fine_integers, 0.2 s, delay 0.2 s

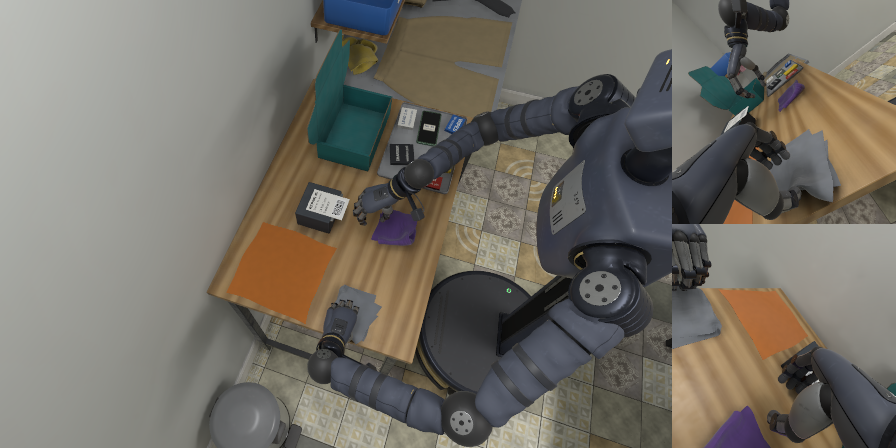R 514 -31 118, 0 0 -100, 94 34 0, 37, tips 15 21 124, 21 73 125, 4 73 125, -12 74 122, -28 76 109. L 516 262 60, -2 -24 -97, 6 97 -25, 38, tips 15 -20 124, 21 -73 125, 4 -73 125, -12 -73 121, -27 -75 109. Base. Camera 462 558 1217, 12 -44 -89, -97 -24 -1
51358,-3084,11754,18057,25680,-17,3744,1498,2078,12398,2091,7349,12491,398,7295,12523,-1235,7369,12163,-2793,7579,10938,51589,26207,6022,-966,-31079,3869,3793,1515,-2016,12382,2086,-7287,12480,375,-7332,12504,-1231,-7322,12149,-2732,-7548,10941,0,0,0

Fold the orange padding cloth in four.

51360,-3096,11750,18058,25680,-14,3732,1490,2089,12398,2038,7424,12471,395,7288,12526,-1226,7405,12156,-2785,7586,10935,52240,25825,9194,2186,-31221,2647,3817,1504,-2029,12382,2087,-7356,12493,378,-7367,12514,-1228,-7328,12145,-2722,-7545,10942,-3,0,3
